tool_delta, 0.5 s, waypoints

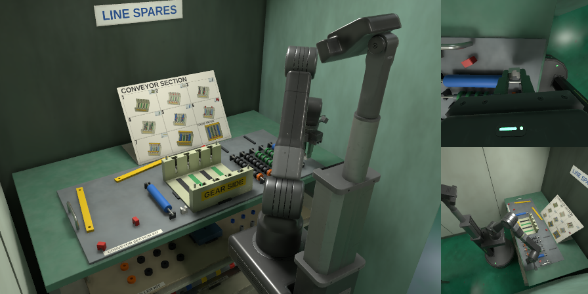R 387 810 1407, 0 100 1, 63 1 -78, 23. Base. Camera 873, 1 49 87, 100 -1 0

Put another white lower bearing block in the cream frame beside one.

R422494434498493462477
